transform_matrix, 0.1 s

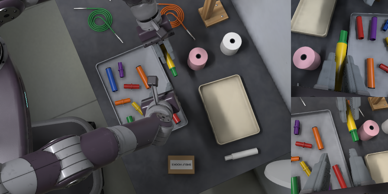R 502 82 164, 18 60 -78, 94 12 30, 36. L 535 194 132, 30 -57 -76, -95 -23 -20, 18. Base. Camera 413 -212 1370, 3 23 -97, 99 -15 0
right matrix: -0.276 0.945 0.176 0.502 0.792 0.120 0.599 0.082 0.545 0.305 -0.781 0.164; gripper: 0.036
left matrix: 0.058 -0.952 0.301 0.535 -0.786 -0.229 -0.574 0.194 0.615 -0.204 -0.761 0.132; gripper: 0.018
base: 0.000 0.000 0.000

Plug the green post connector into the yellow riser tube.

right matrix: -0.282 0.945 0.168 0.501 0.795 0.132 0.592 0.031 0.537 0.300 -0.789 0.162; gripper: 0.043
left matrix: 0.195 -0.908 0.371 0.563 -0.750 -0.382 -0.540 0.165 0.632 -0.173 -0.755 0.125; gripper: 0.000
